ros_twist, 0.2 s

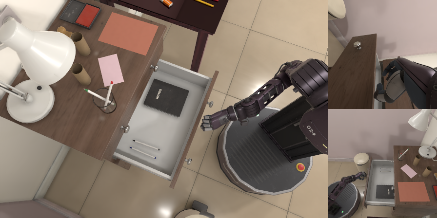R 328 -282 639, 41 -59 -70, 91 24 33, 12, tips 15 22 91, 15 57 92, 5 36 62, -8 34 55, -18 33 50. Camera 618 -151 1657, -17 -26 -95, -83 56 0

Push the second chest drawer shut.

twist: {linear: {x: -0.136, y: 0.037, z: -0.168}, angular: {x: 0.51, y: 0.24, z: -0.11}}
gripper: {position: 0.012}
thumb: {thumb_x: 0.000, thumb_y: 0.000, thumb_z: 0.000}
index: {index_x: 0.000, index_y: 0.000, index_z: 0.000}
middle: {middle_x: 0.000, middle_y: 0.000, middle_z: 0.000}
ring: {ring_x: 0.000, ring_y: 0.000, ring_z: 0.000}
little: {little_x: 0.000, little_y: 0.000, little_z: 0.000}
